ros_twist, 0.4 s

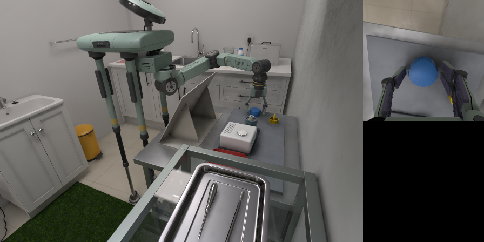R 740 101 46, 0 0 -100, 99 16 0, 76. Base. Camera 816 -965 544, -41 78 -48, 90 43 -6

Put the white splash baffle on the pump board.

twist: {linear: {x: 0.000, y: -0.025, z: 0.183}, angular: {x: 0.00, y: 0.00, z: 0.00}}
gripper: {position: 0.076}
cmd_vel: {linear: {x: 0.000, y: 0.000}, angular: {z: 0.000}}
